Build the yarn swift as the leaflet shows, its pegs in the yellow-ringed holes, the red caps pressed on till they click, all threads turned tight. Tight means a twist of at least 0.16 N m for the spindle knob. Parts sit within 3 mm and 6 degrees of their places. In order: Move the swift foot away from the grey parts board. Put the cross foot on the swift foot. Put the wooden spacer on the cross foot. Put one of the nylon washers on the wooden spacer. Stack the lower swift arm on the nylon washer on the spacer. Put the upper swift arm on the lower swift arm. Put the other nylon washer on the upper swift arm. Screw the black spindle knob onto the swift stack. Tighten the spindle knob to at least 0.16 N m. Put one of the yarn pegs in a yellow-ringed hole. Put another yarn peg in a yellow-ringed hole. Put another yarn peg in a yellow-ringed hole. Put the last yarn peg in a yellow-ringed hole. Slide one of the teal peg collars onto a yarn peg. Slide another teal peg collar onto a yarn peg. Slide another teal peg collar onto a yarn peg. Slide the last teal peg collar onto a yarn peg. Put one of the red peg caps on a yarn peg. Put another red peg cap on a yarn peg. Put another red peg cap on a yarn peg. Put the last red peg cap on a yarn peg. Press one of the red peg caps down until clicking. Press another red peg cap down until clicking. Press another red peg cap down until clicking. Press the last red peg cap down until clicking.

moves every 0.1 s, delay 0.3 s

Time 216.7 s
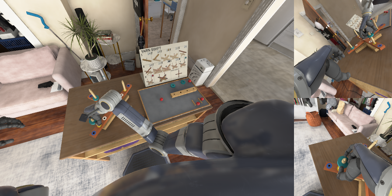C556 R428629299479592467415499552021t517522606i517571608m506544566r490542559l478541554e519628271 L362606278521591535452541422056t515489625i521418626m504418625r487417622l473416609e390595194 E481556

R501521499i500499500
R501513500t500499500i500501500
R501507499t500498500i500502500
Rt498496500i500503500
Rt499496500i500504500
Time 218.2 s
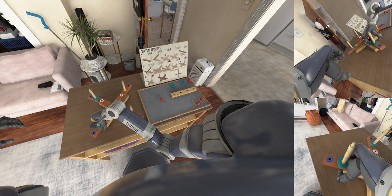C556 R428647299478592467415498552033t516514609i516580610m506544574r490541565l478539559e526631268 L361606278521591535452541422056t515489625i521418626m504418625r487417622l473416609e390595194 E481556

R503446500
R505444502500501500500i500501499e466483511
R513446509500504500500t500499500
R524453515500507500500
R537471525500510499500
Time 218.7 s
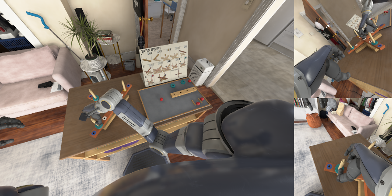C556 R429623299478592468415498553031t516516608i516579609m506543575r490541566l478539559e518628272 L361606278521591535452541422056t515489625i521418626m504418625r487417622l473416609e390595194 E481556

R545490531499513499500
R548507533499514500500
R548517534500514500500
R548521533500514499500
R547521532500514499500
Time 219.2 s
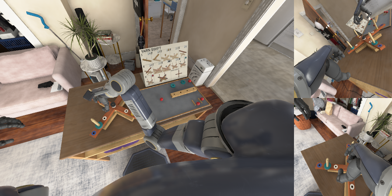C556 R445607311472592472426498567031t515515608i516579608m506543575r490541566l478539559e512624277 L362606278521591535452541422056t515489625i521418626m504418625r487417622l473416609e390595194 E481556

R547521532500514500500
R547522532500514500500
R547522533500514499500
R547521532500514499500
R546521532500514500500
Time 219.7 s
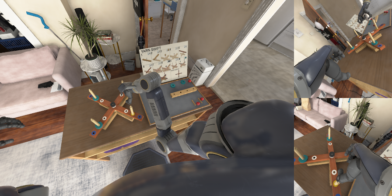C556 R471617330466592480447499585031t515515608i516579608m506543575r490541566l478539559e526630274 L361606278521591535452541422056t515489625i521418626m504418625r487417622l473416609e390595194 E481556

R546521532500515500500
R547521532500515500500
R547521532500514500500
R547522532500514499500e496498507
R546521532500514499500
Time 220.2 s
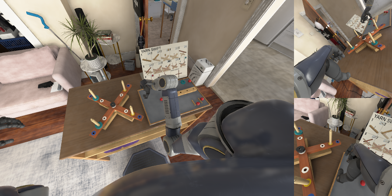C556 R496629349462592489472500596031t515515608i516579608m506543575r490541566l478539559e535633271 L361606278521591535452541422056t515489625i521418626m504418625r487417622l473416609e390595194 E481556

R546521532500514500500
R546521532501515500500
R546521532501515499500
R547520533500515499500
R546521533500514500500
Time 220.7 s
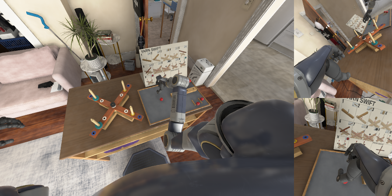C556 R521640367460592499498501600031t515515608i516579608m506543575r490541566l478539559e535632273 L361606278521591535452541422056t515489625i521418626m504418625r487417622l473416609e390595194 E481556

R545521532501514500500
R543519529501514499500
R538516526500512499500
R529513520500509500500
R519509513501506500500
